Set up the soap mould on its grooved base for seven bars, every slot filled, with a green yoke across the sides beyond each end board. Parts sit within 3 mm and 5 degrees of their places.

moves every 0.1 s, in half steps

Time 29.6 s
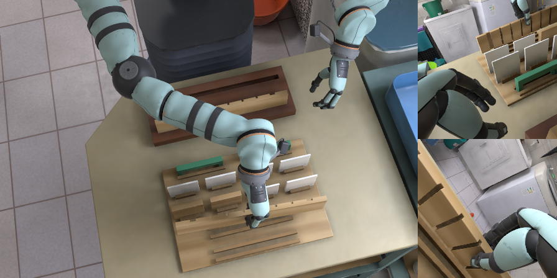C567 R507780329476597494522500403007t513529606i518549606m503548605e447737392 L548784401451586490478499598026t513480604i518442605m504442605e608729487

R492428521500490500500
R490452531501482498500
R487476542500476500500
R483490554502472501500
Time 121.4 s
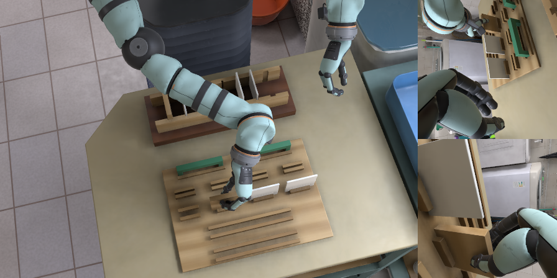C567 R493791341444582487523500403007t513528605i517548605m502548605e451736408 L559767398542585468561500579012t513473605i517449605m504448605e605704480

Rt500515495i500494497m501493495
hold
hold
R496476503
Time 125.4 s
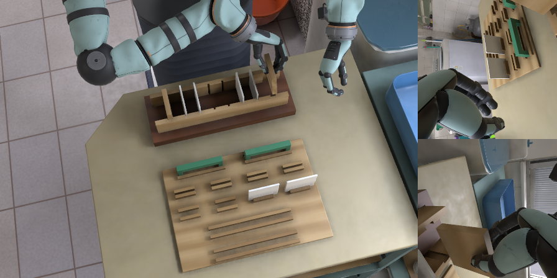C567 R521772414513582444598500522007t513529605i518549605m502548604e428737400 L559767398542585468561500579012t513473605i517449605m504448605e605705480

R499510513488498512500
R500508509490498511500
R500504504
R498502504498500499500
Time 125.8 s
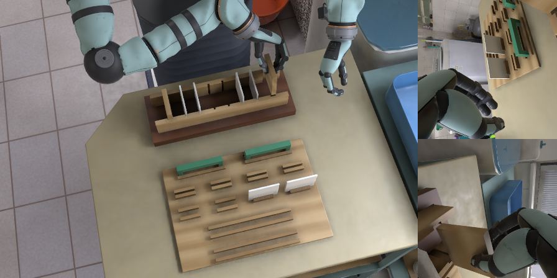C567 R522774415508579439597508523007t513529605i518549605m502548604e431737401 L559767398542585467561500579012t513473605i517449605m504448605e605704480

R496504505
R495502506498500499500
R496500505
R497500501504500502500
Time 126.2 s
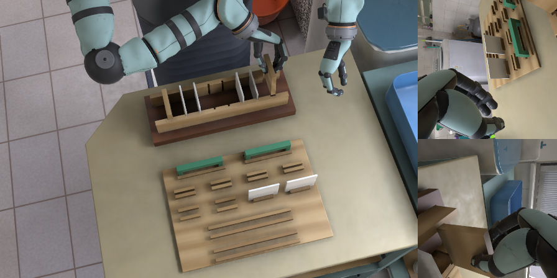C567 R521775416509578438597508523007t513529605i518549605m502548604e431738401 L559766398542585467561500579012t513473605i517449605m504448605e605705480

R499500497508500502500
R500500496508500502500
R500502496508500502500
R500504496508500502500
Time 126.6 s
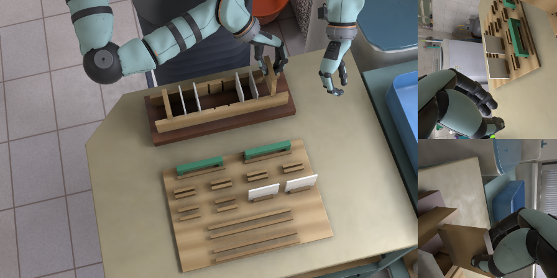C567 R521776415507582443597508524007t513529605i518549605m502548604e431737401 L559767398542585468561500579012t513473605i517449605m504448605e605705480

R497506496506500501500
R498504499504500500500
hold
hold
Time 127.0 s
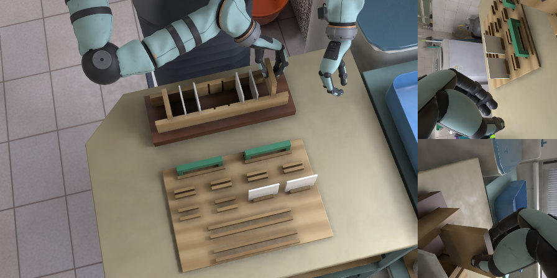C567 R522778415507584446597507524007t513529605i518549605m502548604e430737401 L559767398542585468561500579012t513473605i517449605m504448605e605705480

R497496501
R497498501
R497512501
R497526501
R499530502
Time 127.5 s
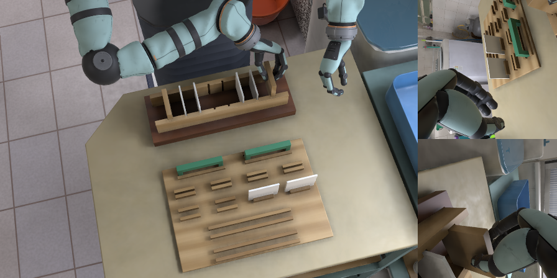C567 R522782414507584446597507524007t513529605i518549605m502548604e430739401 L559767398542585468561500579012t513473605i517449605m504448605e605705480

R499528502
R496522503
R496512503
R497504501
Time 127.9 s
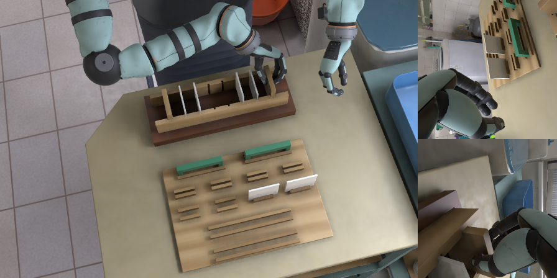C567 R522787415507584446597507524007t513529605i518549605m502548604e429742403 L559766398542585468561500579012t513473605i517449605m504448605e605705480

hold
hold
Rt499502500i500499500m501500501 Lt500502500i500498500m500498500
Rt500501500
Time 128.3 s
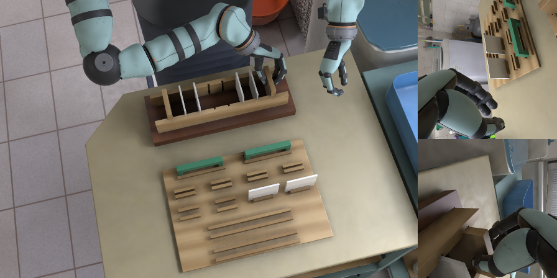C567 R522787415507584446597507524009t513528605i518550605m503549605e429743403 L559766398542585467561500579014t512475605i517447605m504447605e605705480

Rt500500499i500501500m500501500 Li500498500
Rt500500499i500501500
Rt500499500i500502500m499501499
Rt500498500i500502500m499502500
Rt500495500i500505500m500505500
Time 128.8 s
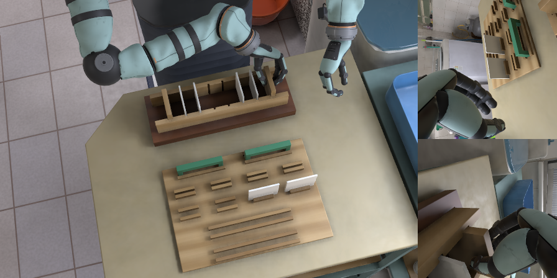C567 R522787414507584446597507524012t513526605i518551605m502550604e429743403 L559767398542585468561500579016t512475605i517446605m504446605e605705480

Rm501505501
Rt500497500
Rm501502501
R497494501
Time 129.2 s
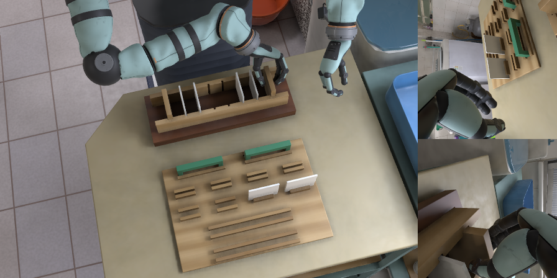C567 R522787414507584446597507524020t513522605i518556605m503555605e429743403 L559766398542585467561500579016t512475605i517446605m504446605e605705480

R497478501m500501500
R496460500
R486446498500502500500
R469442490500506500500
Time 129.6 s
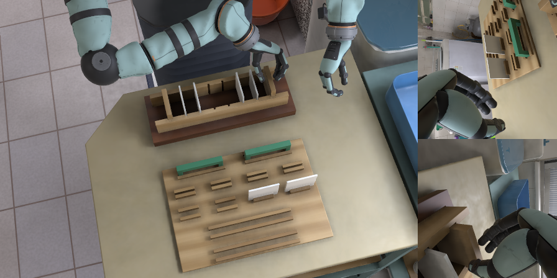C567 R520780414507584446597507523021t513522605i518556605m503556605e428739401 L559767398542585467561500579016t512475605i517446605m504446605e605705480

R444456474500512500500
R420478463501518498500e427482486
R408488457499522497500
R406490456499522497500 L495498497500498500500
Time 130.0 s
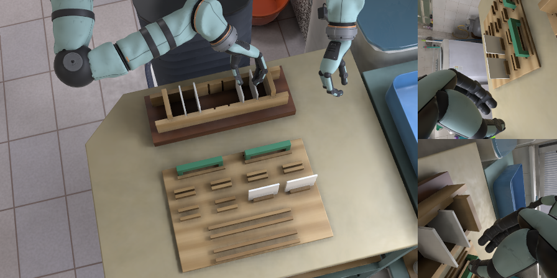C567 R505773406501584446599506512021t513522605i518556605m503556605e414734398 L559767398542585467561500579016t512475605i517446605m504446605e605705480

R409490455501522498500 L487502485501490498500
R409490455500522500500 L479504470500480496500
R406490456500522500500 L471508458499472493500
R409490455499520497500 L464510450497468492500
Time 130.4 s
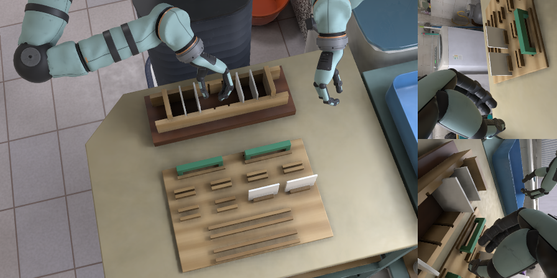C567 R485771397494584446600504496021t513522605i518556605m503556605e393731400 L556768392548584474550499587016t512475605i517446605m504446605e602711469

R409490455499520497500 L461508446498468490500
R408490457500522500500 L461508446498466490500
R408490457500522500500 L463510447496466489500
R409488458499522497500 L463510447496466489500
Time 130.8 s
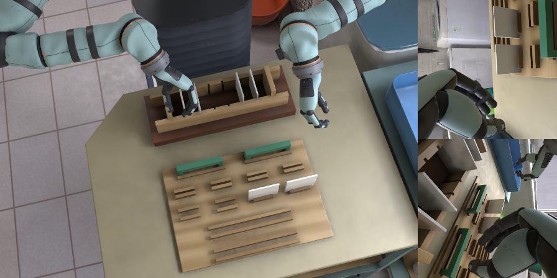C567 R464770386487584448598503480021t513522605i518556605m503556605e374725408 L548771380559580486526497597016t512475605i517446605m504446605e590721449

R409488458499522497500 L463510447497466492500
R411490458500520500500e440452543 L464510445497466492500
R418490459500518500500 L466510446498466490500
R425490463499518497500 L466510446498468490500
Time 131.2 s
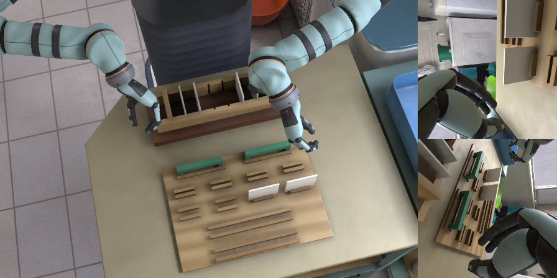C567 R445768377481585450594501465021t513522605i518556605m503556605e360715418 L541774369565576502500497600016t512475605i517446605m504446605e572727434

R435490469499516497500 L469514444497468492500
R446490475500514500500 L474516442496472494500
R458494480500510500500 L487522448495482496500
R471494486498508499500 L499522455497492496500
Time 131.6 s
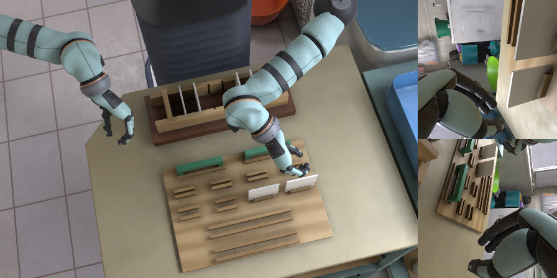C567 R432767370477585453590500456021t513522605i518556605m503556605e354709424 L535778356567572515479499598016t512475605i517446605m504446605e552730426

R486494493 L507518466
L507512477
R501496503 L505506489497502501500
hold
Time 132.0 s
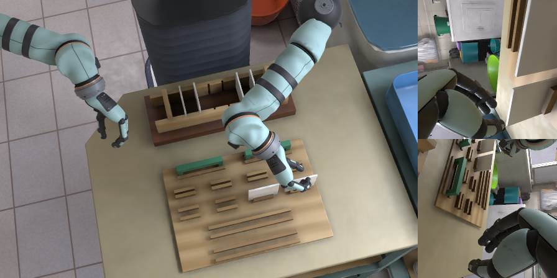C567 R430767369476585453589499454021t513522605i518556605m503556605e353708425 L536782350568572516478499598016t512475605i517446605m504446605e545730424

hold
hold
hold
hold
R505496504 L505498503
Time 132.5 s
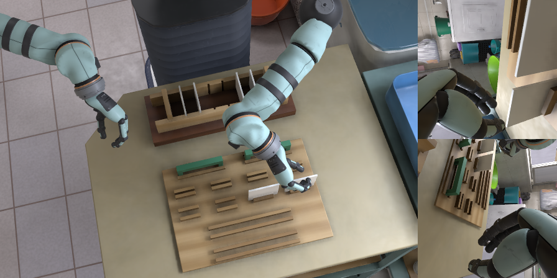C567 R430767369476585453589499454021t513522605i518556605m503556605e353708426 L536782350568572515478500598016t512475605i517446605m504446605e546730424

hold
hold
R503498504 L502496505
hold
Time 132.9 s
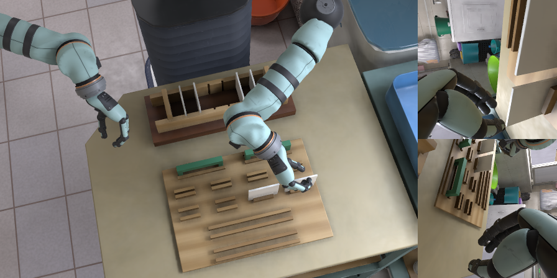C567 R430767370476585452589499454021t513522605i518556605m503556605e353709425 L537782350568572515478500598016t512475605i517446605m504446605e546731424

L503498504
L501508503
L501518503
L501524503e487506499
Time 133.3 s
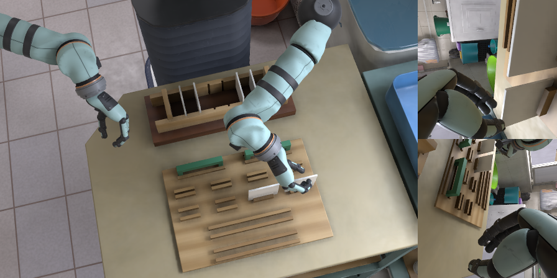C567 R430767370476585453589499454021t513522605i518556605m503556605e353709425 L537785350568572515478500598016t512475605i517446605m504446605e545732425

R502496501 L500528504
L501524503
L503518504
hold
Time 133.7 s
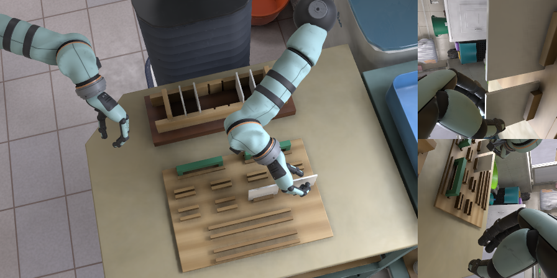C567 R430767369476585453589499454021t513522605i518556605m503556605e353709425 L537791350568572515478500598016t512475605i517446605m504446605e543734425

L500500504
L501498503
hold
Lt501495500i500505500m500505500
Lt501492500i500508500m500508500
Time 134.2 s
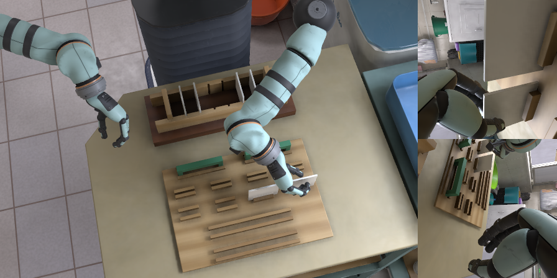C567 R430767369476585453589499454021t513522605i518556605m503556605e353709425 L537791350568572515478500598012t513473605i517448605m504448605e543734425

hold
hold
hold
Lt500497499
Lt499496499i500502500m499501500
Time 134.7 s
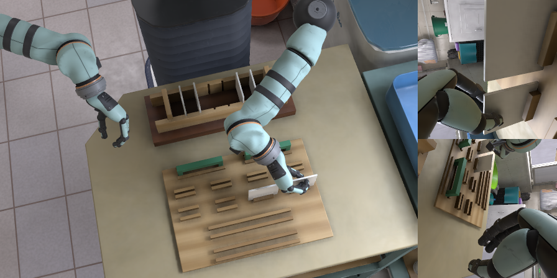C567 R430767369476585453589499454021t513522605i518556605m503556605e353709425 L537791350568572515478500598002t513468605i518454605m504453605e543734425

Lt499495498i501503500m499502500
Lt499495499m499503500
Lt499494498i500504499
Lm501504499
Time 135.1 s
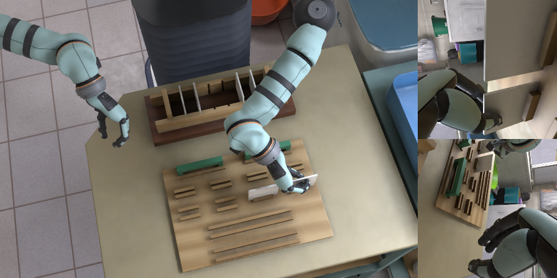C567 R430767369476585453589499454021t513522605i518556605m503556605e353709425 L537791350568572515478500598001t513468605i519454606m503454606e543734425

Lt499493498i499504498
Li499502499m502503498
L501494503
L501478503
L502458505
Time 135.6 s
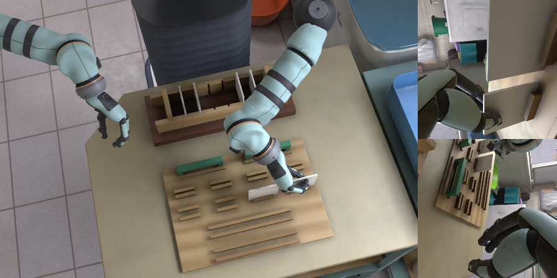C567 R430767369476585453589499454021t513522605i518556605m503556605e353709425 L537789350568572515478500598000t512467605i518454606m505454606e544733425

L500434509500510500500
L499418513500520500500e556460502
L486424520500528500500
L472440531500534500500
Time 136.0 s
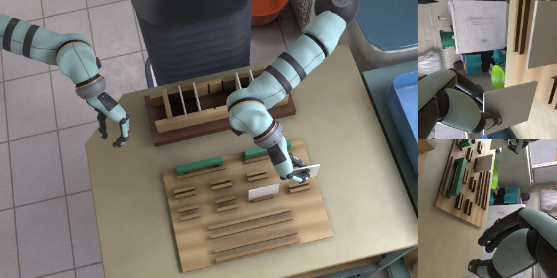C567 R430767369476585452589499454021t513522605i518556605m503556605e353709425 L535774352569572505492500600000t512467605i518454606m505454605e555726425

L455460539500538500500
L444480544500538500500
L439492546500536500500
L436496547502536501500e510496502
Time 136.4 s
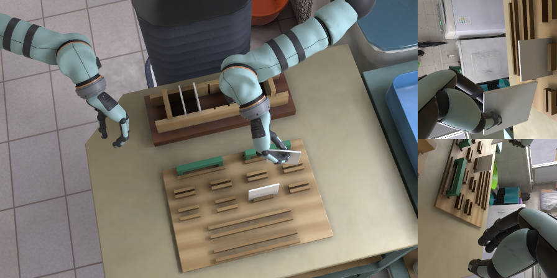C567 R430767370476585453589499454021t513522605i518556605m503556605e353709425 L523769360568572485521501598000t512467605i518454606m505454605e562724428

L435496549502538501500e506494501
L435496549500538500500e504498502
L435496549500538500500e500498500
L437498550502538501500
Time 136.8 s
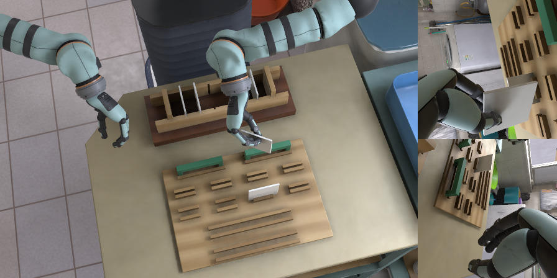C567 R430766369476585452589499454021t513522605i518556605m503556605e353709425 L509769370561572466548501588000t512467605i518454606m505454605e563723428

L438498548502538501500
L439498549500538500500
L448498551500538500500
L457498555502538501500
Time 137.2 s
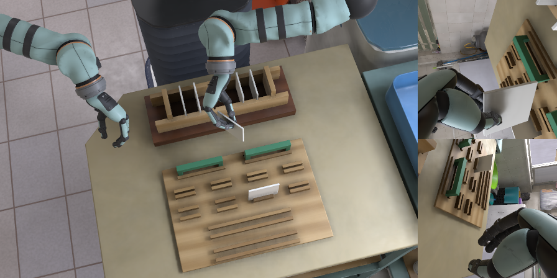C567 R430767369476585453589499454021t513522605i518556605m503556605e353709425 L495769380549572450571500571000t512467605i518454606m505454605e563724428

L467498557502538501500e515490505
L475502559500538500500e521488508
L483502560500538500500
L489502561500538500500
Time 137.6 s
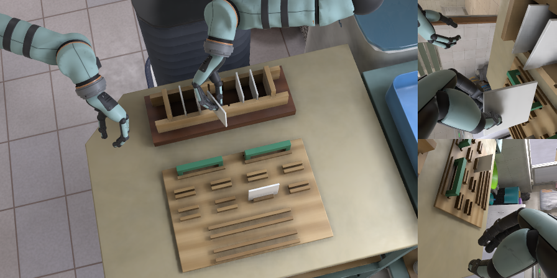C567 R430766369476585452589499454021t513522605i518556605m503556605e353709425 L488769392533571438588500547000t512467605i518454606m505454605e567722430

L491504562502536501500
L493506558502534501500
L493508548500526500500
L495510535500514500500
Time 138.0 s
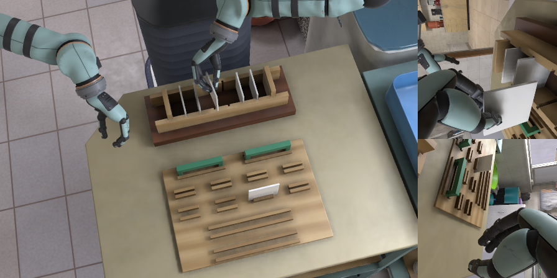C567 R430767370476585452589499454021t513522605i518556605m503556605e353709425 L486771404517571432597500525000t512467605i518454606m505454605e572722433

L497506521502506501500
hold
L501498503
hold
hold
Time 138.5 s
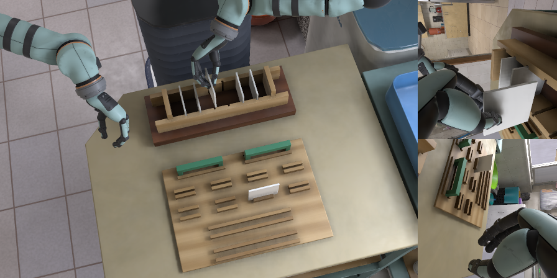C567 R430767369476585453589499454021t513522605i518556605m503556605e353709425 L485772406515572432598500522000t512467605i518454606m505454605e573723434

L501502507494508499500e505498503
L501508512486516498500
L501508512488512497500
L502504505
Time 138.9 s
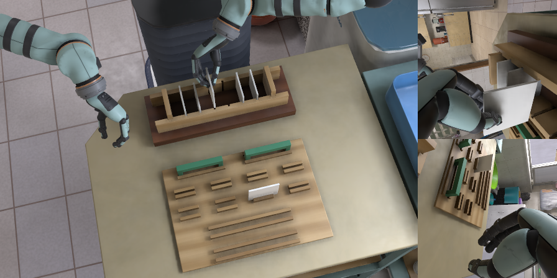C567 R430767370476585453589499454021t513522605i518556605m503556605e353709425 L485774407511567427599500515000t512467605i518454606m505454605e574724435

L501504503
L500504504497500501500
L499504506
L501502507500500500500
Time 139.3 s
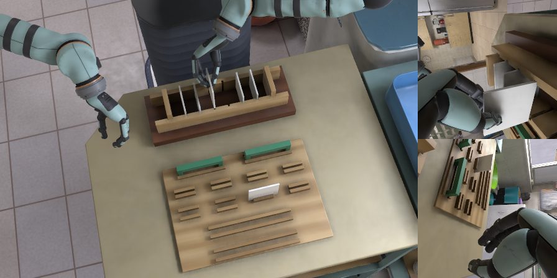C567 R430767369476585453589499454021t513522605i518556605m503556605e353709425 L485775408511566426599500514000t512467605i518454606m505454605e574726435

L501500503504500500500
L503498499508500502500
L502500496508500502500
L502502496508500502500
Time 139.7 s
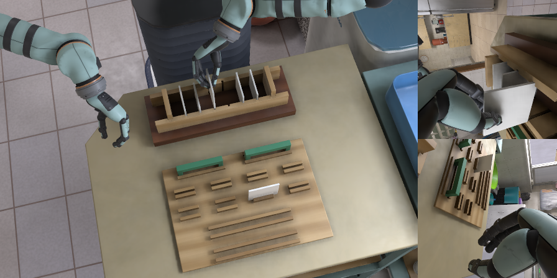C567 R430767369476585452589499454021t513522605i518556605m503556605e353709425 L485776407510570429599500514000t512467605i518454606m505454605e574725435

L504506497507500503500
L504508497505500503500
L501504498504500500500
hold
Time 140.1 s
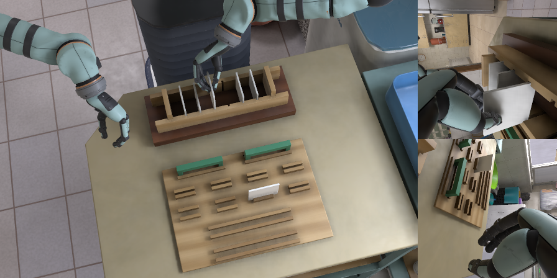C567 R430767370476585453589499454021t513522605i518556605m503556605e353709425 L485778406510573432599500514000t512467605i518454606m505454605e575724435

L501498503
hold
L501498503
L501510503
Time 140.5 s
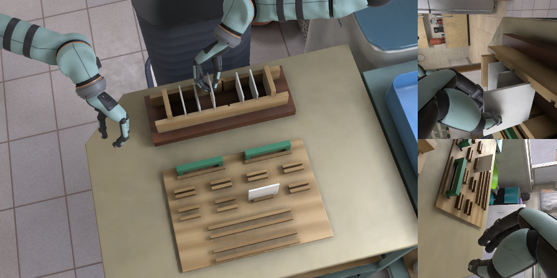C567 R430767370476585452589499454021t513522605i518556605m503556605e353709425 L485778406510573433599500514000t512467605i518454606m505454605e575724435

L501524503
L502530501
L502530501e496516503
L501522503e495510502
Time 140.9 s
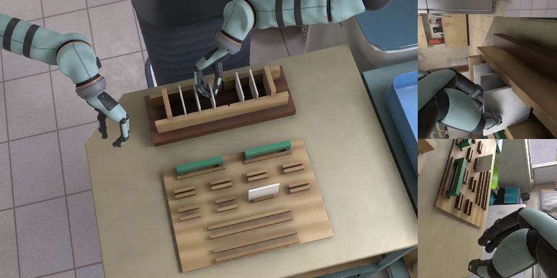C567 R430767369476585452589499454021t513522605i518556605m503556605e353709425 L485785406510573433599500514000t512467605i518454606m505454605e574728436

L499512502
L499506502
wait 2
Lt499500500i500501500m499500500
hold
Lt500501500i500499500m500499500
hold
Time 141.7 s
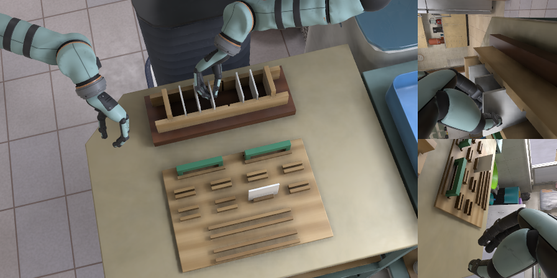C567 R430767370476585452589499454021t513522605i518556605m503556605e353709425 L485787406510573433599500514002t512468605i518453606m504453606e574730437

Lt500501500i500498500m501498500
Lt500502500i500497500m501497500
Lt500505500i500495500m501495500
L501496503m499496500
Lt501503500
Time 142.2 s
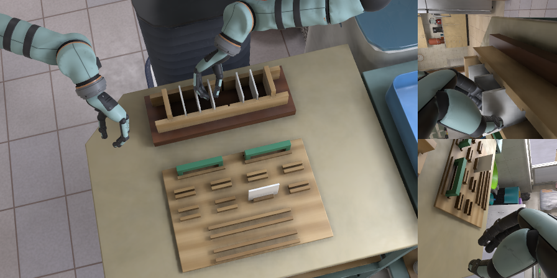C567 R430767369476585453589499454021t513522605i518556605m503556605e353709425 L485787406510573433599500514010t512472605i518449606m505449606e574730437

Li500499500
L501496503
L503480504
L504460502
